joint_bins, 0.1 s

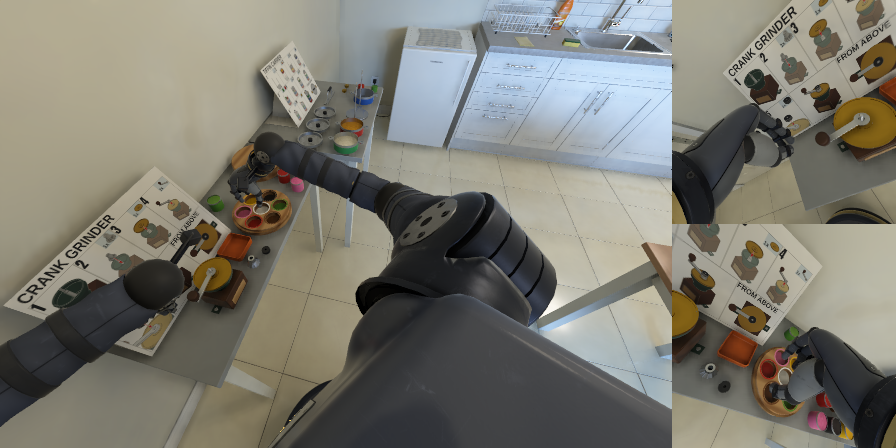R joints 31 43 -24 89 50 -67 -1, 605 -325 190, 0 0 -100, 95 30 0, 27, tips 15 17 124, 15 76 126, 7 43 74, -10 40 66, -21 40 59. L joints 75 12 -98 101 40 -98 115, 502 -6 195, 0 0 -100, -91 -40 0, 0, tips 15 -40 124, 24 -53 126, 6 -52 125, -10 -40 66, -21 -39 59. Torso joints 825. Base. Camera 95 -63 730, 37 -50 -78, -80 -59 0

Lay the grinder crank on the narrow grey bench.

128 128 128 127 129 129 127 72 128 128 128 128 128 128 128 128 128 128 128 128 128 128 128 127 122 129 121 128 128 127 86 128 135 128 128 122 128 128 122 128 128 128 128 128 128 128 128 128 128 128
